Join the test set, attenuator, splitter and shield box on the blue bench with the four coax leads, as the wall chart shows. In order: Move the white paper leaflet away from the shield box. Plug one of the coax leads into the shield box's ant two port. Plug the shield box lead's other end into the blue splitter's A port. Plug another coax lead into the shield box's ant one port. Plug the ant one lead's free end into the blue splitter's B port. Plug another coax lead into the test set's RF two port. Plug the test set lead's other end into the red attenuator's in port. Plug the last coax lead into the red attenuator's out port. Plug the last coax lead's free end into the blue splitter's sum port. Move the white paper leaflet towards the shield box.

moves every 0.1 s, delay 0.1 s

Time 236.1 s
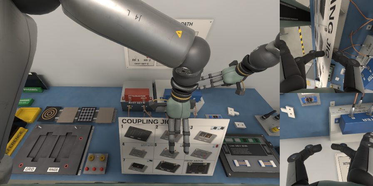C549 R604604356501593537400500502022t500480629i523599633m500519631r477603629e641531266 L535605301499598479502521598002t500509629i523397629m500489631r477398629e464500303 E500549

Li500508506m500520487r500506505
L499497495i500507505r500506505
L499494488i500506505r500507505
L498491481i500507504r500507505
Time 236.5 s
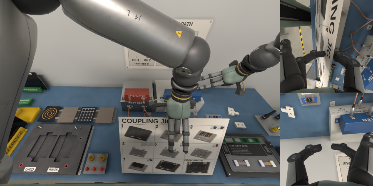C549 R604604356501593537400500502022t500480629i523599633m500519631r477603629e641531266 L535604299499598478502522598000t500509628i523407637m500491630r477405636e464499303 E500549

L498490477i500507504r500507504e498492494
L498490476i500507504r500507504
L498491476t500490494i500507504r500507504
L499492476i500507504r500507504
